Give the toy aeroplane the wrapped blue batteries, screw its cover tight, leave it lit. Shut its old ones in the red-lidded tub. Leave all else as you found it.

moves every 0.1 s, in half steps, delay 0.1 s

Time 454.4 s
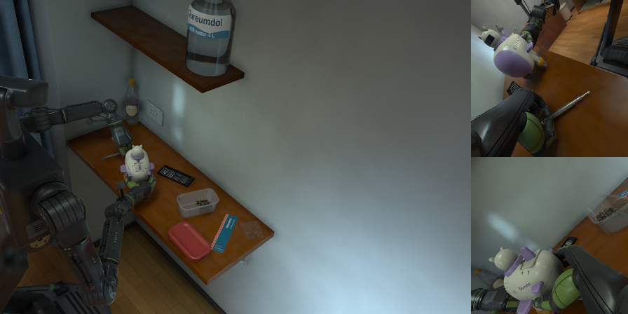C539 R446803572471513595596502528073t516503625i521592626m504590625r488585621l472604602e436812446 L419822625511599508445500583000t517462605i519446608m506456564r490458556l479459552e339773606

L500466498t504482489i505523482m500499497r500499498
L500448498t503485492i504520485l500499498
L500438498t503489494i504517488m500499499r500499499l500499499
L499442496t503488494l500499500
L499464496
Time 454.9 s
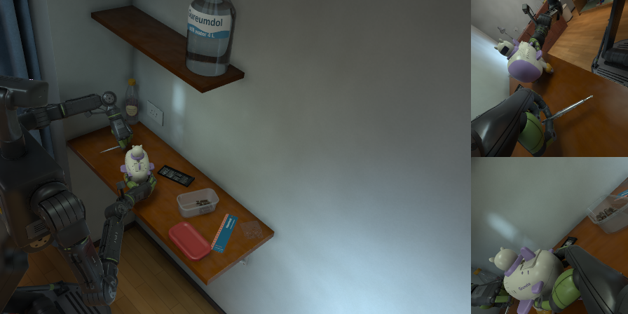C539 R446803572472513595596502528073t516503625i521592626m504590625r488585621l472604602e436812446 L419811625512599508445500583000t517464605i519447608m506454561r490457554l478458550e338769607

Lm500501501r500499501
Rt505554487m500480497
hold
hold
L502496498
Le508510497
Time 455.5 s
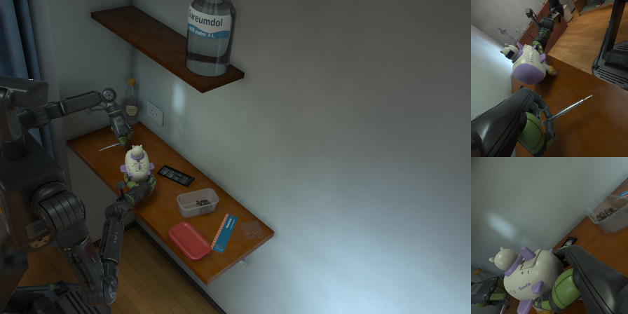C539 R446803572471513595596502529073t516503625i521592626m504590625r488585621l472604602e436812446 L419808625512599508445500583000t517464605i519448608m506455561r490456555l478457550e338768608

Le514526488
L499500496e520536483
Le521534481
L499500496e525534480
Le527532480
